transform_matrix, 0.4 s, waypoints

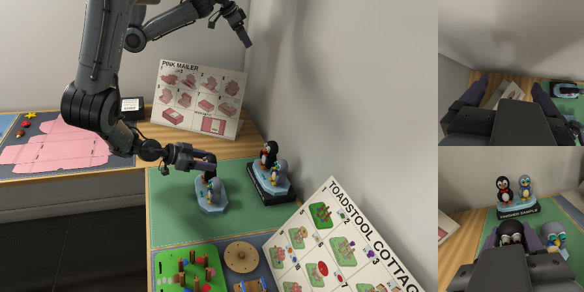R 217 -175 898, 94 7 -34, 7 -100 0, 51. L 410 252 1180, 56 0 -83, 0 -100 0, 94. Base. Camera 107 -920 1514, 15 79 -59, 99 -15 5
right matrix: 0.341 0.071 0.937 0.217 0.021 -0.998 0.067 -0.175 0.940 -0.003 -0.342 0.898; gripper: 0.051
left matrix: 0.828 0.002 0.561 0.410 0.001 -1.000 0.002 0.252 0.561 -0.001 -0.828 1.180; gripper: 0.094
base: 0.000 0.000 0.000

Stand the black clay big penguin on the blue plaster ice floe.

right matrix: 0.341 0.070 0.937 0.217 0.022 -0.998 0.067 -0.175 0.940 -0.002 -0.342 0.890; gripper: 0.042
left matrix: 0.828 0.002 0.561 0.410 0.002 -1.000 0.001 0.252 0.561 0.000 -0.828 1.180
